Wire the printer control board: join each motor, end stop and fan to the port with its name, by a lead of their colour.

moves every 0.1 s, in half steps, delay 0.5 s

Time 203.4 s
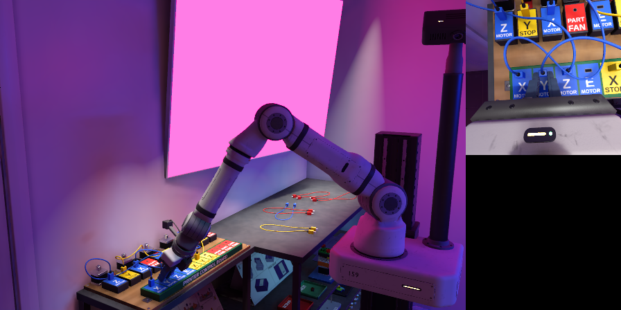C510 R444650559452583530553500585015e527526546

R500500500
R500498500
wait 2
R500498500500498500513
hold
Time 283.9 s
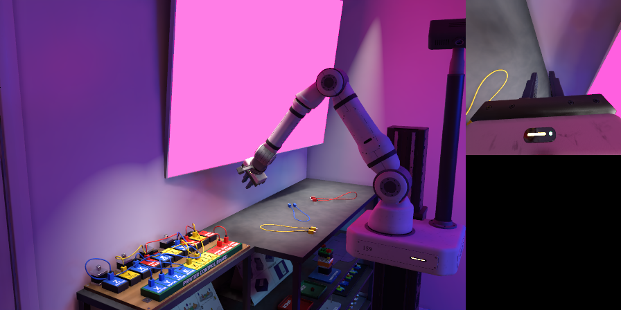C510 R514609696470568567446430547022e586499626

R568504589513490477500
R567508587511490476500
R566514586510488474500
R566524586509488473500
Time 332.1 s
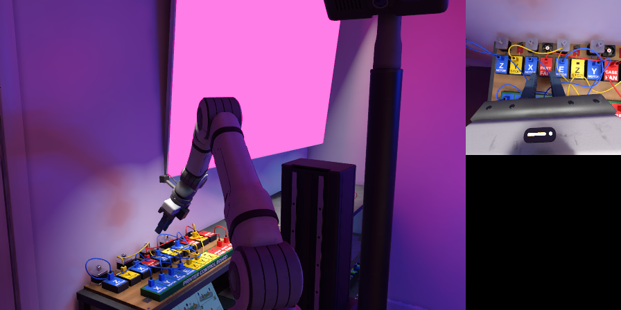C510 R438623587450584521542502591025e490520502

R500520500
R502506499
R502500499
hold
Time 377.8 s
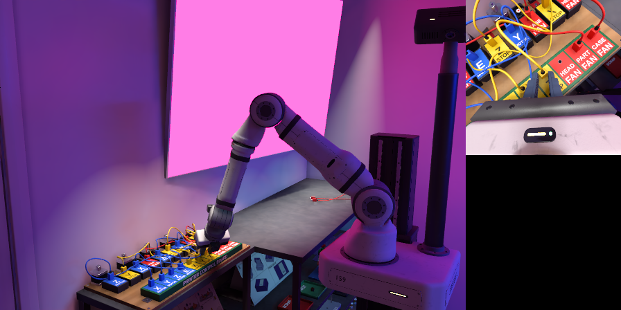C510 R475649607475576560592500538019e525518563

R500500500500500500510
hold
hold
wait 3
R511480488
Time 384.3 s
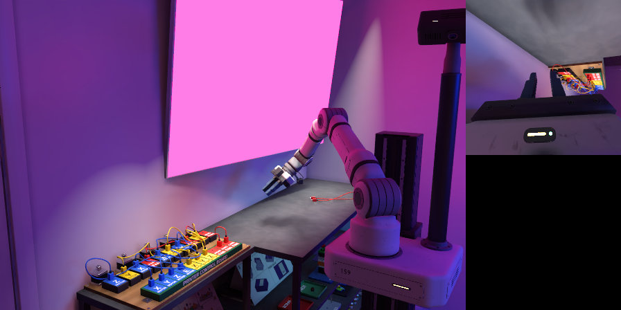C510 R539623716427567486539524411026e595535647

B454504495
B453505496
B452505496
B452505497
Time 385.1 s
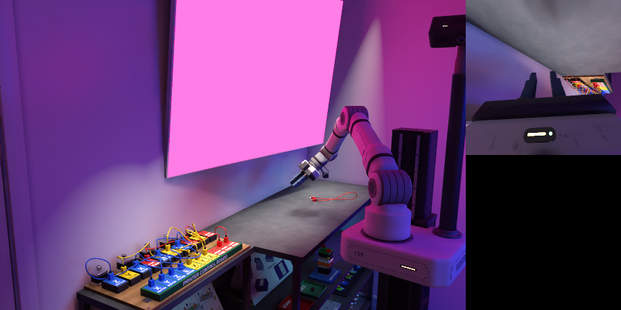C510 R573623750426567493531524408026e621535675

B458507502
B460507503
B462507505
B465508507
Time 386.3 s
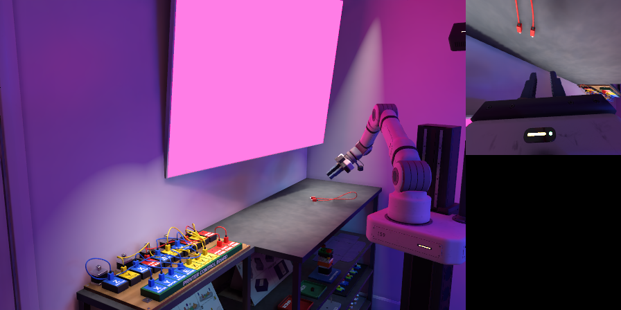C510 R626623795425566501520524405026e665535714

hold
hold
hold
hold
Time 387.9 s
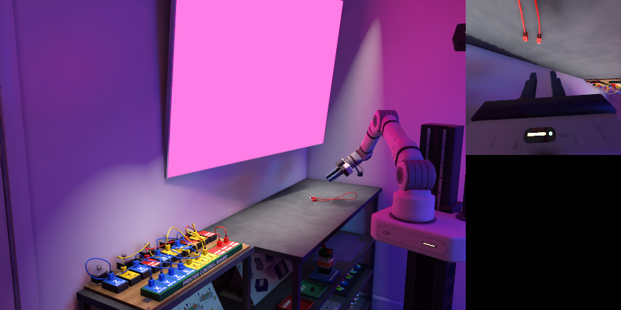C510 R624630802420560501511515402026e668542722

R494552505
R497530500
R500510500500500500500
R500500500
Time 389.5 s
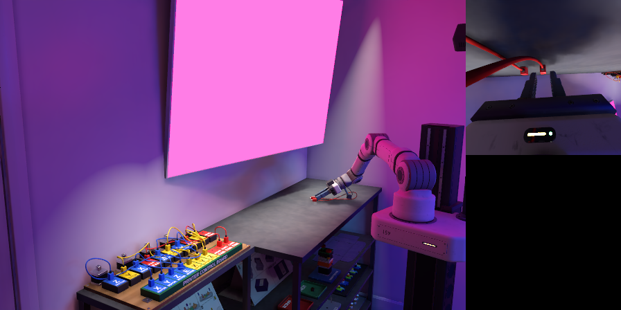C510 R611656806415553501499500400026e663569730

hold
hold
R500500500
hold
hold
R502500499500500500475
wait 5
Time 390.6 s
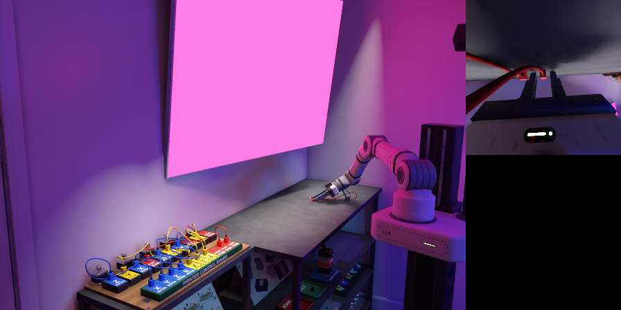C510 R609658806415553501498500400026e662572731

hold
hold
R500472500
R499442498
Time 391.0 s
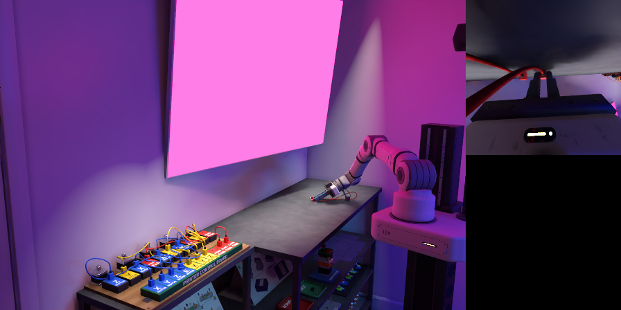C510 R609658806415553501498500400011e662571731

R498414497503496495500
R494400492507494492500
R491392489508492488500
R492392486512490486500
R490392487516490485500
R490394487517492486500
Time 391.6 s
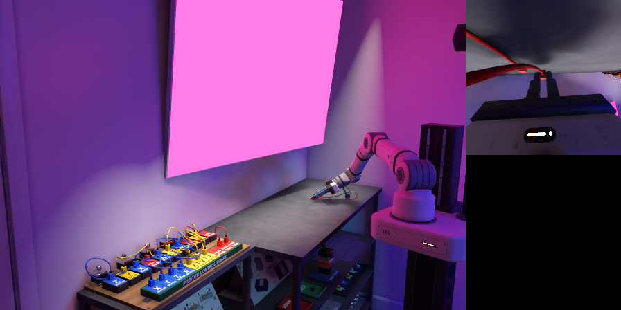C510 R609652806415553501498500400011e662566730

R489394486517492486500
R490392487519492485500
R490392487520492487500
R490392487520492487500
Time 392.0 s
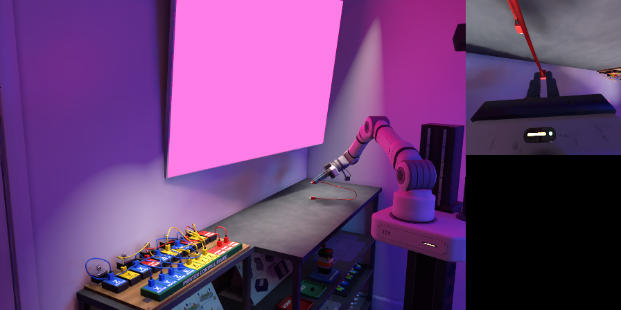C510 R608630804420559500504506400011e660547724

R490394487522492485500
R490392487523492487500
R486394483524492488500
R482396481526492487500
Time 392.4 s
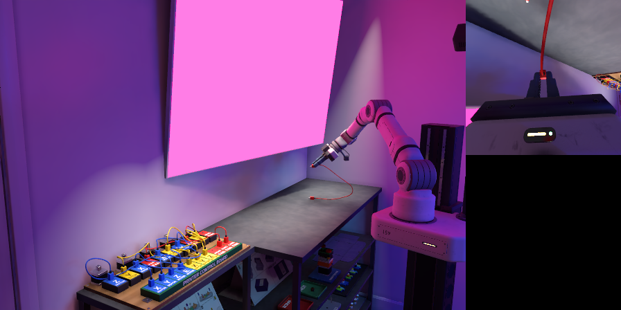C510 R606607802426567505511519402011e657528714

R476400473524492486500
R467404462522490485500
R460414453522488485500
R452424443522488485500
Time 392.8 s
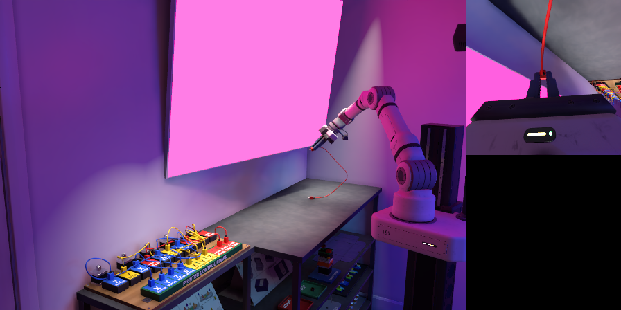C510 R604584799433573512520533408011e655515703

R444440432519486485500
R437452425516482485500
R432468421514480486500
R431478420513480487500
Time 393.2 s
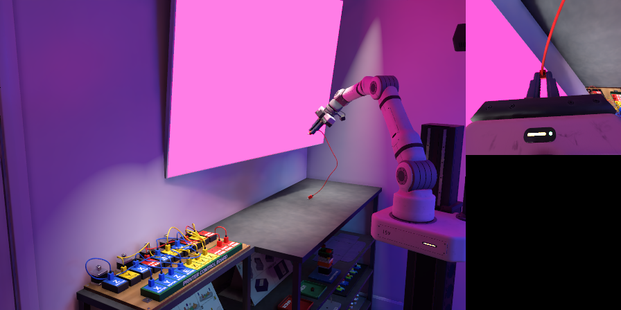C510 R598562793440577521530546416011e653504691

R429488418510480487500
R428494417508480488500
R428498417510478490500
R430498415511478488500
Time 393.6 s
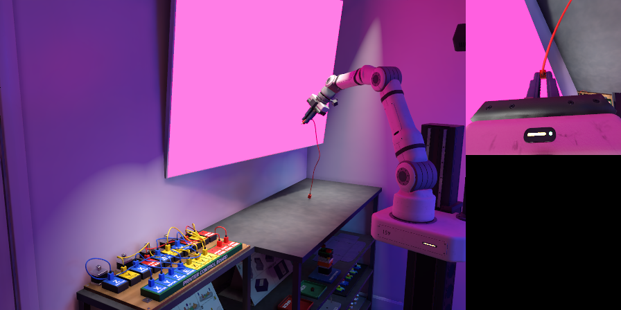C510 R587548780446580526544553428011e650495676

R430496415511476488500
R428498417511476491500
R428498417512476493500
R430498415512476493500
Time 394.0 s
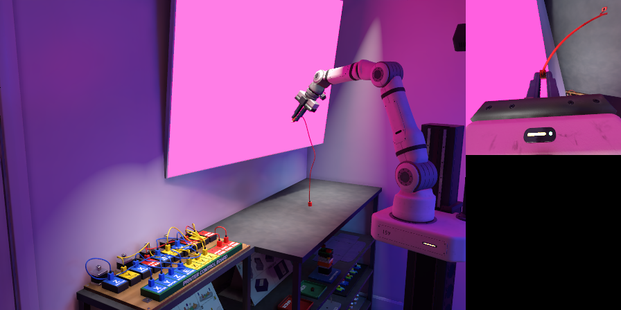C510 R571545762450583526559554440011e646491666

R428496417513476494500
R427496418513476494500
R428496417515476496500
R428496417515476496500
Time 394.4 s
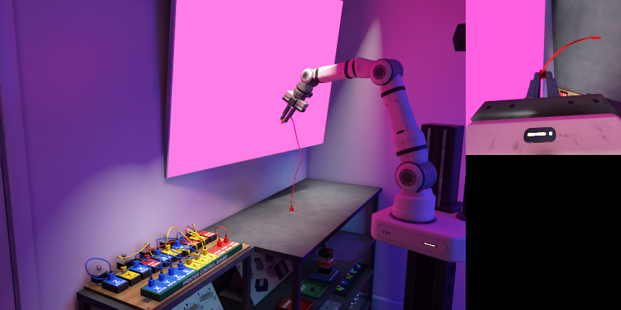C510 R555545744453585525572553456011e643489658

R427498415515476496500
R428500417516476498500
R431508414516476498500
R436514413515476496500
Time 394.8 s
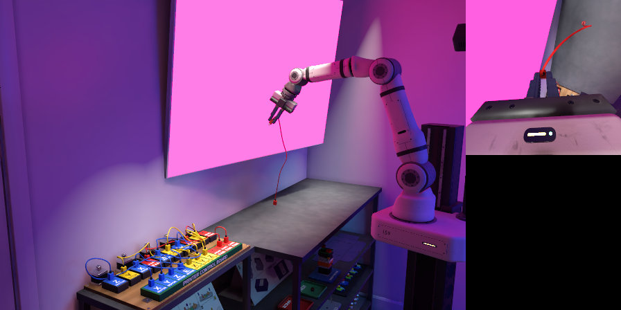C510 R540544726453585525581553476011e640489652

R444526417512478493500
R454538424512480493500
R469538438508482494500
R477536449505486493500
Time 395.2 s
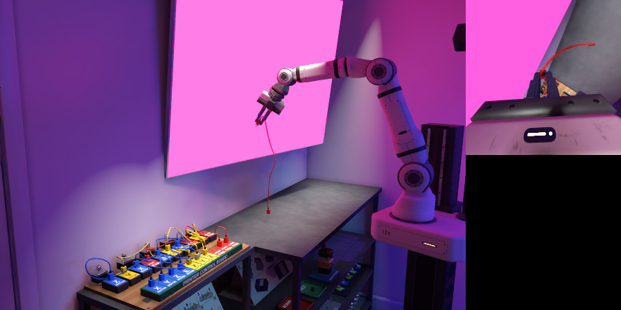C510 R522544706450583526586552500011e633490647

R475544443508484491500
R469552425511480491500
R463550415512478493500
R465544418511480494500
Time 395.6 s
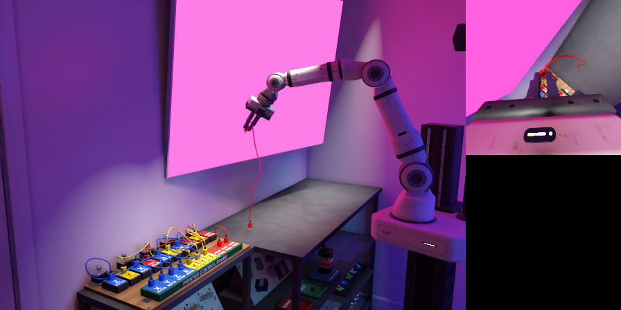C510 R510550688450583526587546518011e627492643

R472534433509484495500
R475528443507486497500
R473534437510482497500
R469546425512478496500
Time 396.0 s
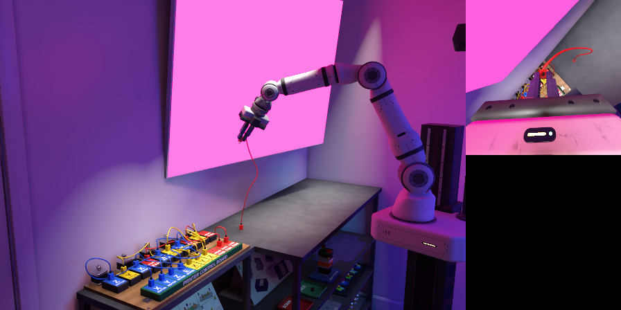C510 R504560674452584525586539532011e621494639

R465560418512478493500
R466564422512480493500
R473558437509482495500
R481552451507484497500
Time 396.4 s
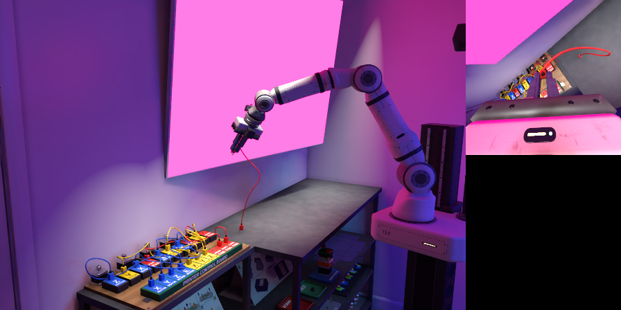C510 R499567661452584525583534544011e617496636

R484554454509486495500
R483564450511486494500
R479578445511484494500
R479586445512482493500
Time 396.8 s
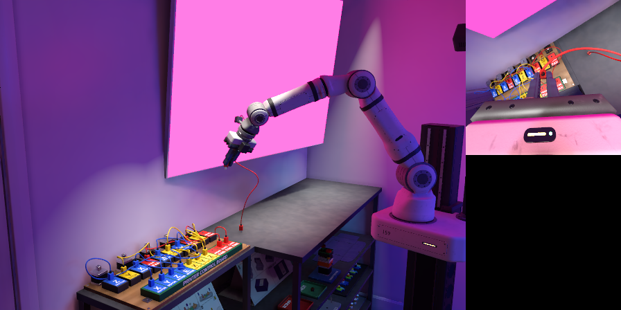C510 R491579645452584526576525559011e609501630

R481594451512482493500
R483598457512482493500
R486602463512484493500
R488602469511486494500
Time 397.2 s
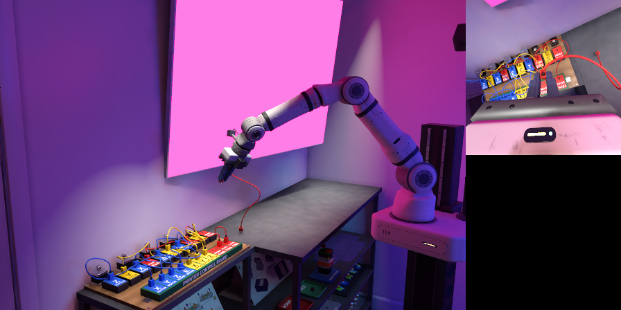C510 R487593632453584526569517570011e599509624

R491606476507488497500
R493602485505492496500
R498584494
R500562497
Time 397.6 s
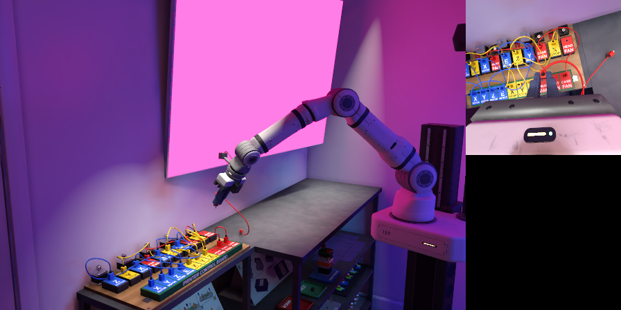C510 R483611623454584528561507579011e592517619

R502530499
R501508502
hold
hold
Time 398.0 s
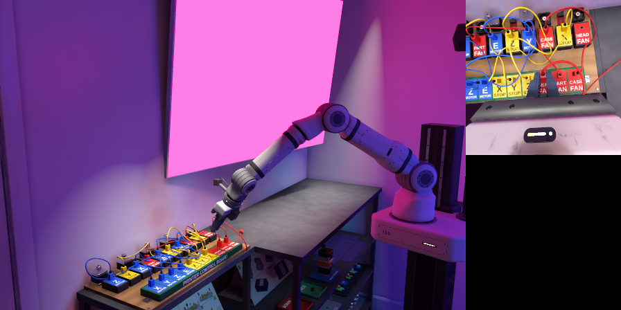C510 R481634618455584529554500584011e583531614

hold
R500500500
hold
hold
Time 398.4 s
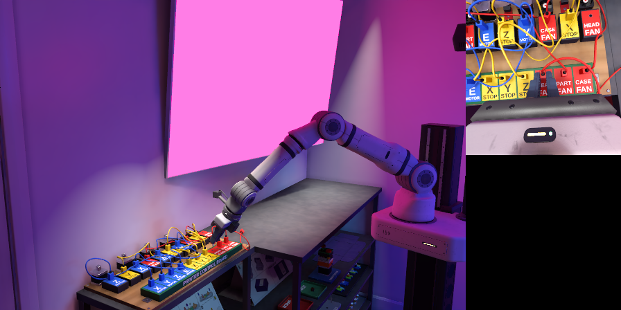C510 R481642618455584529554500584011e580535614

hold
hold
hold
hold
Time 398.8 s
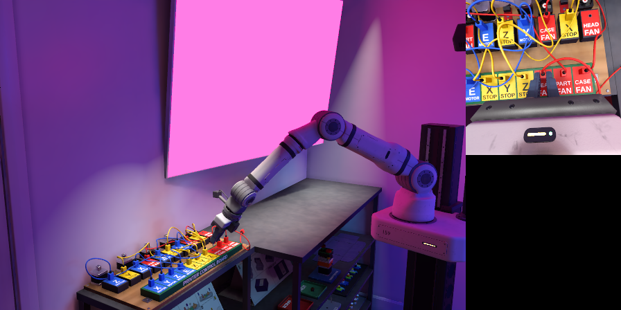C510 R481642618455584529554500584011e580535614

hold
hold
hold
hold
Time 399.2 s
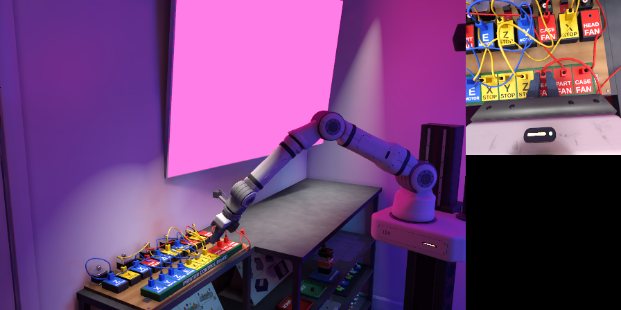C510 R481642618455584529554500584011e580535614

hold
hold
hold
R500510500502498506500
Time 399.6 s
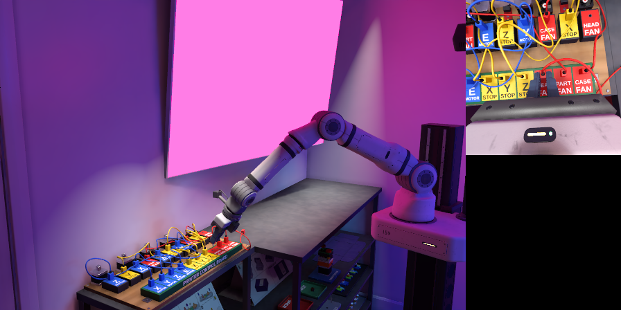C510 R481642618455584529554500584011e580535614

R497522500505496509500
R497522500505498506500
R497514500502500503500
R500510500
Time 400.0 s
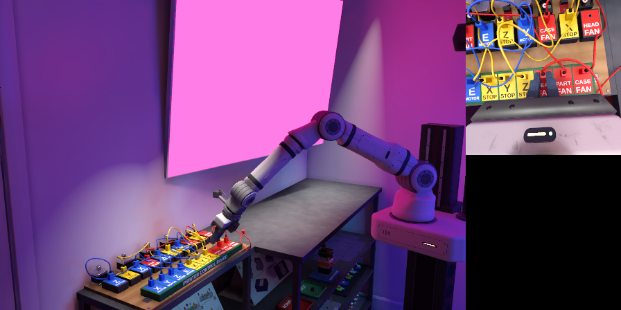C510 R481642618455584529554500584011e580535614

R500512500
R500514500
R502518499
R502524499
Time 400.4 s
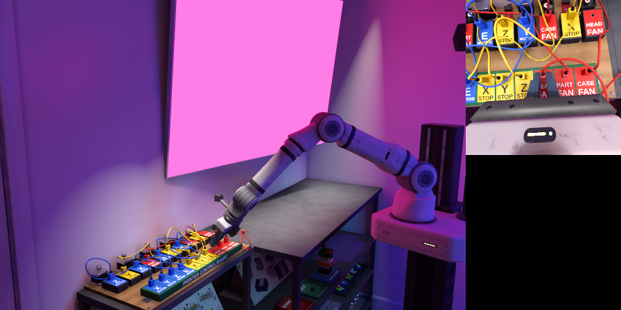C510 R480646618451582530552500585011e579537613

R500528500
R500530500
R500530500
hold
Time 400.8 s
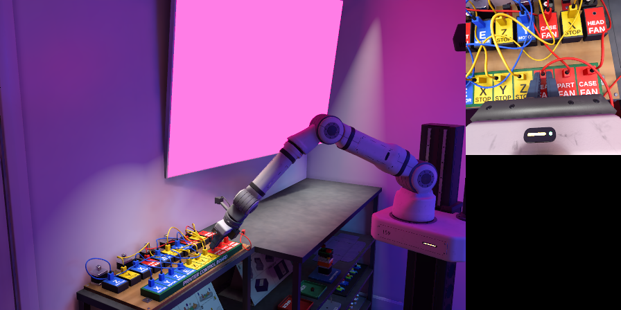C510 R480648618450581531553500585011e578539613

hold
R500512500
R502500499
R502498499
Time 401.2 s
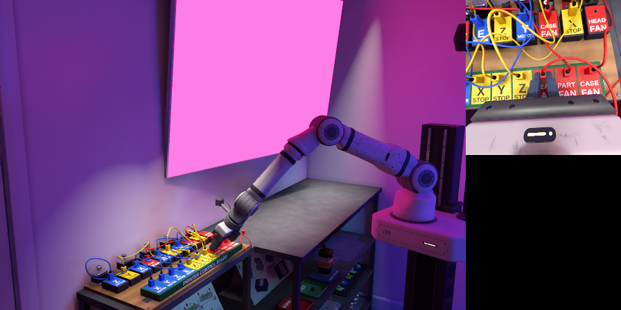C510 R480649618449580531553500585011e578540612

hold
hold
R500498500500500500500
hold
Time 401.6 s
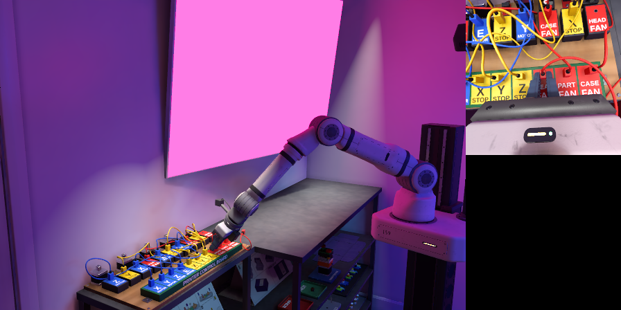C510 R480649618450581531553500585011e578540612

hold
hold
R500498500500500500514
hold
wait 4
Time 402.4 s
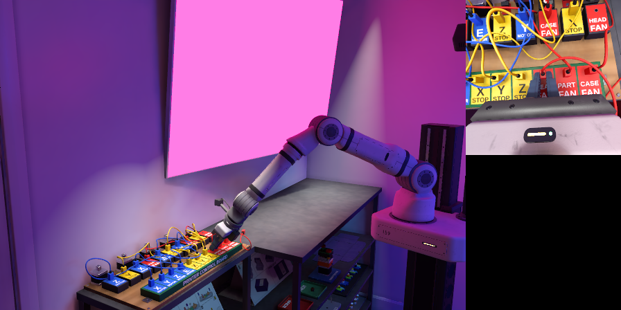C510 R480649618451581531553500585011e578539613

hold
hold
R514476492
R526448484
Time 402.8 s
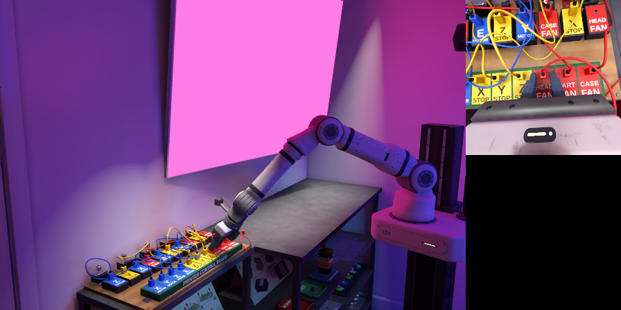C510 R480649618450581531553500585025e578539613

R535424483505496496500
R535418490509494493500
R525426503515490483500
R514436514520484477500
R507442522520480474500
R508446527516480472500
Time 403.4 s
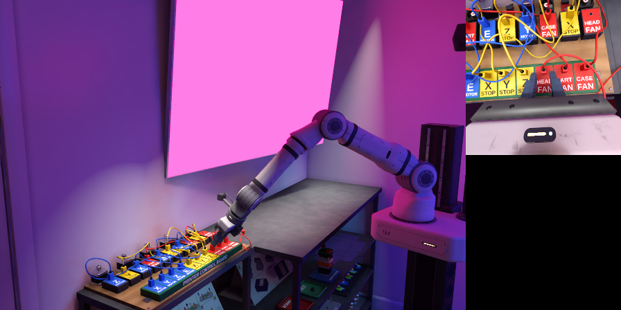C510 R485640615451581531552498586025e583531612

R510450528513478472500
R511456532513478472500
R512462537512476470500
R511466540512476470500
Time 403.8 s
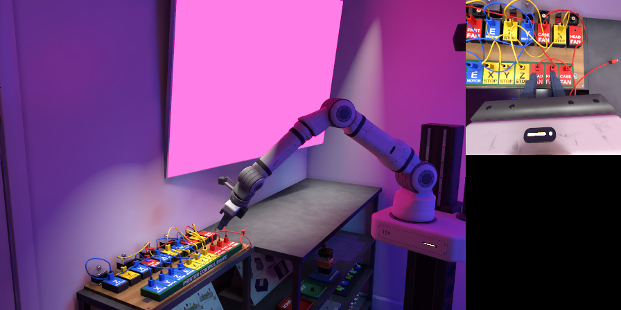C510 R488627617458583536542483589025e587524612

R512472544510476471500
R515478547510476471500
R517480550510474471500
R517484553512474473500
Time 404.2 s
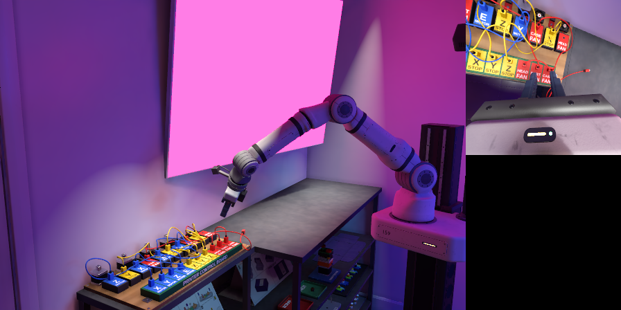C510 R490616623470587539522467592025e589521615

R517490553512476473500
R518494555512478473500
R514498550510482477500
R513498546509484480500
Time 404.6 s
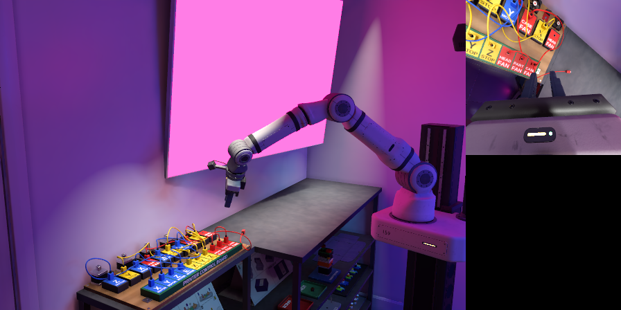C510 R494610634483589542494457590025e589520620

R515502547511482478500
R517506553513480474500
R517510556513478472500
R515514554512478470500
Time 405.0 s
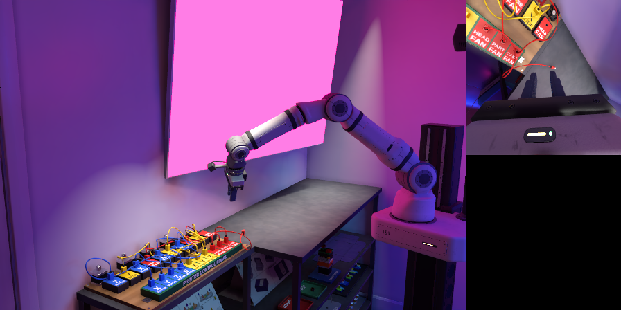C510 R497608644492589546472454584025e588521623

R516520549512478470500
R515524547510478471500
R514530543510478471500
R510534538512478470500
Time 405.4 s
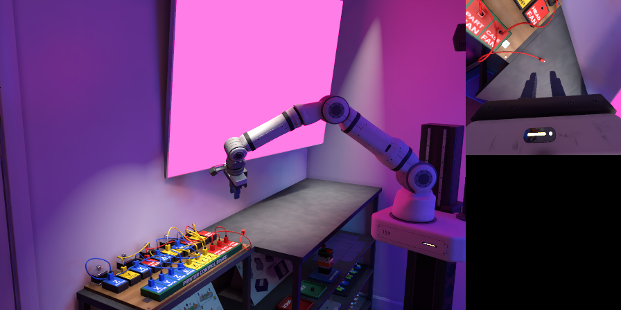C510 R501609655501585552453454575025e587523627

R509540534512478470500
R508546529513478472500
R510552525513478472500
R506558521513476472500
